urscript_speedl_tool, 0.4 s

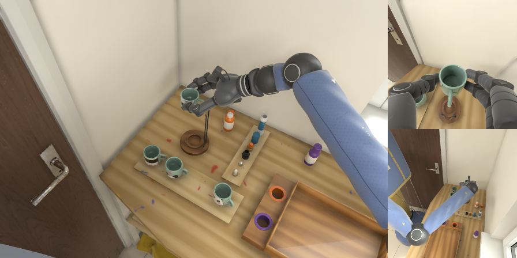R 7 726 663, -77 57 27, 32 -1 95, 51, tips 0 -37 176, 15 37 178, -15 37 178. Camera 971, 2 80 60, 100 -2 0

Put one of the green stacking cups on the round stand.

speedl(in_tool([-0.132, -0.002, 0.039, 0.00, 0.00, 0.00]), a=5)
rq_move(195)
set_thumb([0.000, 0.000, 0.000])
set_index([0.000, 0.000, 0.000])
set_middle([0.000, 0.000, 0.000])
